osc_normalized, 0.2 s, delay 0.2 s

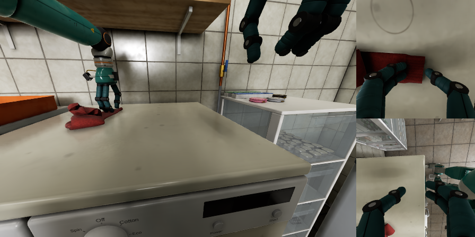R 345 -169 165, 0 0 -100, -100 1 0, 40, tips 0 -29 146, 12 28 146, -12 28 146. L 700 163 19, 4 -1 -100, 97 -24 4, 38, tips 0 28 145, 12 -27 146, -12 -27 146. Base. Head -10 18. Camera 189 -16 121, 94 -16 -31, -17 -99 0

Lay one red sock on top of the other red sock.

[0.000, 0.000, 0.000, 0.000, 0.000, 0.000, 0.37, 0.000, 0.000, 0.000, 0.000, 0.000, 0.000, 0.000, 0.000, 0.000, -0.019, 0.004, 0.000, 0.000, 0.000, 0.000, 0.63, 0.000, -0.019, 0.002, 0.000, 0.019, -0.002, 0.000, 0.013, 0.001, 0.000, 0.000, 0.000, 0.000, 0.000]
